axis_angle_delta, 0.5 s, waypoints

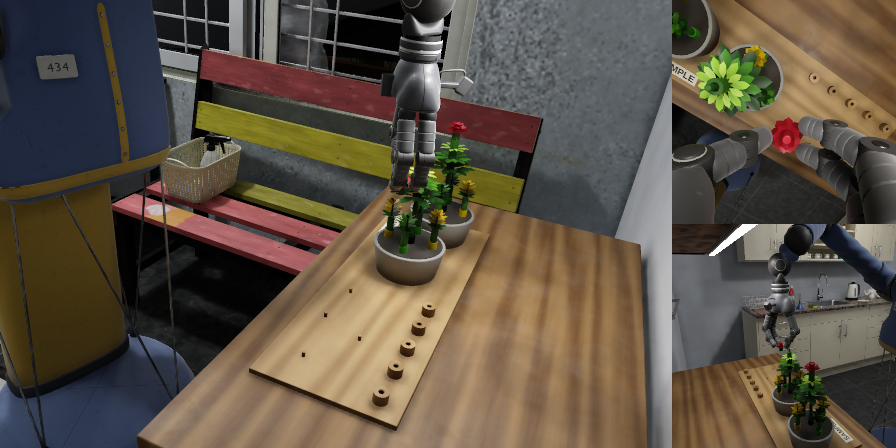R 771 188 229, 0 0 -100, 73 -68 0, 25, tips 0 -23 176, 15 24 178, -15 24 178. Base. Camera 1231 -528 571, -56 69 -46, 75 66 8

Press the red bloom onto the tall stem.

position: -1.6 4.3 4.8; rotation: 0.25 0.95 0.19 0.2; gripper: 1.0; thumb: 0.0 0.7 -0.2; index: 0.0 -0.6 -0.1; middle: 0.0 -0.8 -0.3
base: 0.0 0.0 0.0
